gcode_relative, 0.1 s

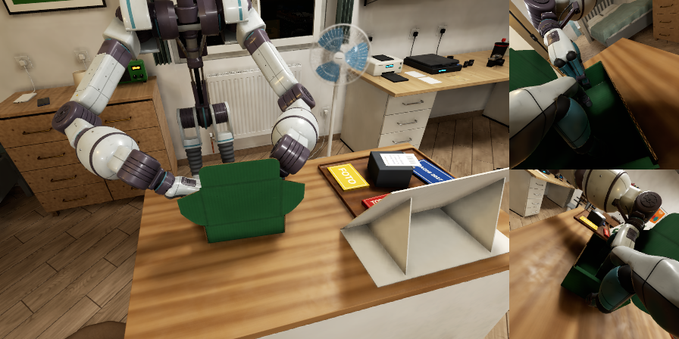R 716 -52 40, 5 15 -99, 11 98 15, 4, tips 21 38 153, 26 65 152, 9 58 76. L 736 68 21, -3 0 -100, 0 100 0, 61, tips 20 -2 153, 20 -113 154, 9 -54 91. Base. Camera 1359 -30 640, -80 16 -57, 23 97 -5

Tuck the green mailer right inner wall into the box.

T1 G91 G1 X0.9 Y-0.2 Z4.5 A0.0 B0.0 C0.0 S3.0
T1 M100 (thumb) 0.0 -1.2 -0.2
T1 M100 (index) -0.6 1.4 0.2
T2 G91 G1 X0.0 Y0.0 Z0.0 A0.0 B0.0 C0.0 S58.5
